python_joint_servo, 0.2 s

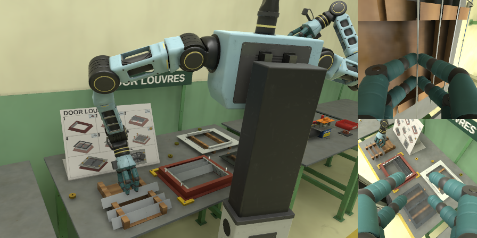R joints 7 72 44 115 132 -105 60, 326 -307 617, 20 73 -65, 96 -27 -1, 30, tips 19 -23 131, 19 23 131, -19 23 131, -19 -23 131. L joints 21 76 -84 91 93 -60 27, 127 399 49, -54 -20 -82, -77 -28 58, 0, tips 18 6 130, 19 -6 131, -19 -6 131, -19 6 131. Torso joints 894. Base. Camera -759 504 685, 90 -27 -35, -26 -96 9
right.servo_j([0.116, 1.254, 0.762, 2.002, 2.311, -1.834, 1.039])
right.gripper.move(0.030)
right.move_thumb(0.019, -0.023, 0.131)
right.move_index(0.019, 0.023, 0.131)
right.move_middle(-0.019, 0.023, 0.131)
right.move_ring(-0.019, -0.023, 0.131)
left.servo_j([0.371, 1.326, -1.463, 1.591, 1.627, -1.039, 0.476])
left.gripper.move(0.000)
left.move_thumb(0.018, 0.006, 0.130)
left.move_index(0.019, -0.006, 0.131)
left.move_middle(-0.019, -0.006, 0.131)
left.move_ring(-0.019, 0.006, 0.131)
torso.move(0.894)
base.move(0.000, 0.000, 0.000)

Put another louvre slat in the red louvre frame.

right.move_thumb(0.019, -0.023, 0.132)
left.servo_j([0.425, 1.387, -1.421, 1.665, 1.643, -1.133, 0.497])
left.move_thumb(0.018, -0.012, 0.119)
left.move_index(0.019, 0.024, 0.111)
left.move_middle(-0.019, 0.023, 0.110)
left.move_ring(-0.019, -0.023, 0.112)
